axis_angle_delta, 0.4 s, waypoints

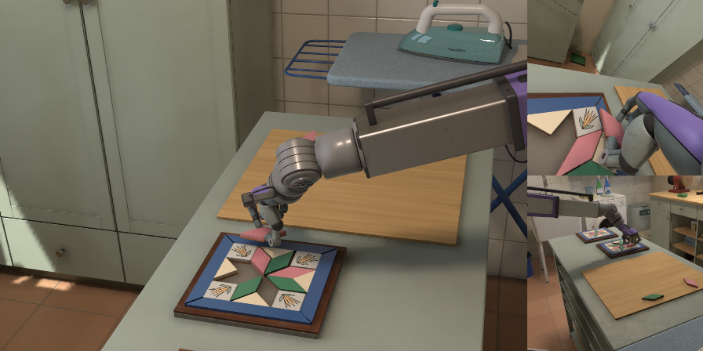R 766 172 39, 1 0 -100, 73 -68 1, 10, tips 18 25 105, 18 69 105, 7 32 72, -8 29 66, -17 31 58. Base. Camera 285 1260 814, 35 -80 -48, -92 -38 -4

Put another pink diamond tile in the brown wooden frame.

position: 0.5 9.0 -0.9; rotation: 0.06 0.00 1.00 3.0; gripper: 0.0; thumb: -0.1 0.4 -0.1; index: 0.0 -0.5 -0.2; middle: 0.0 0.0 0.0; ring: 0.0 0.0 -0.1; little: 0.1 0.0 0.1
base: 0.0 0.0 0.0
